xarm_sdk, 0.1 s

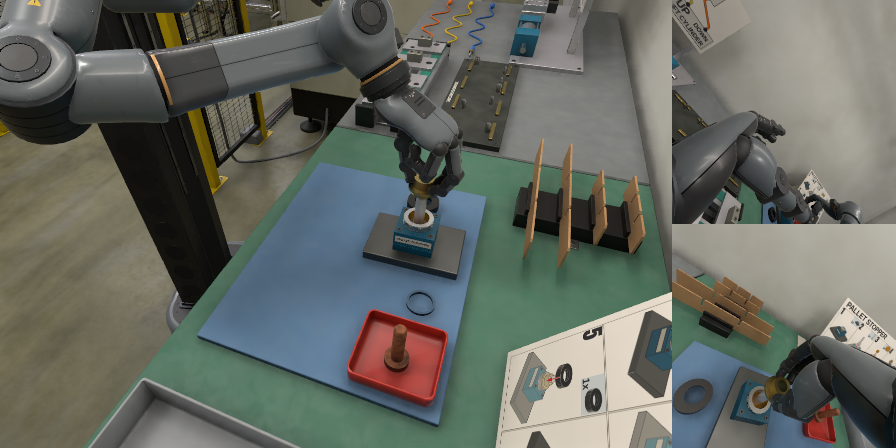R 513 -376 1014, 0 0 -100, 87 -49 0, 22, tips 16 28 123, 25 66 125, 6 68 125, -14 42 56. L 424 214 1154, 4 -99 16, -100 -4 0, 96, tips 17 13 122, 29 -106 124, 6 -107 125, -18 -107 121. Base. Camera 445 -858 1379, -9 72 -69, 99 10 -3
right.set_servo_cartesian([513.0, -376.0, 1014.2, 179.8, 0.0, 60.9])
right.set_gripper_position(198)
right.move_thumb(16.2, 27.8, 122.9)
right.move_index(25.2, 65.6, 124.7)
right.move_middle(5.6, 67.7, 125.0)
right.move_ring(-13.5, 42.3, 56.2)
left.set_servo_cartesian([423.8, 214.0, 1154.3, -0.2, -80.5, 92.5])
left.set_gripper_position(850)
left.move_thumb(16.8, 12.6, 122.0)
left.move_index(29.1, -105.9, 123.5)
left.move_middle(5.6, -106.9, 124.6)
left.move_ring(-18.0, -107.0, 121.0)
base.move(0.0, 0.0, 0.0)

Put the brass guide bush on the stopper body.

right.set_servo_cartesian([512.0, -375.1, 1013.1, 179.8, 0.0, 60.9])
right.set_gripper_position(67)
right.move_thumb(18.7, 45.0, 118.1)
right.move_index(24.2, 56.8, 122.3)
right.move_middle(5.6, 56.6, 120.7)
right.move_ring(-13.4, 42.3, 56.1)
left.set_servo_cartesian([423.6, 214.1, 1154.4, -0.3, -80.5, 92.6])
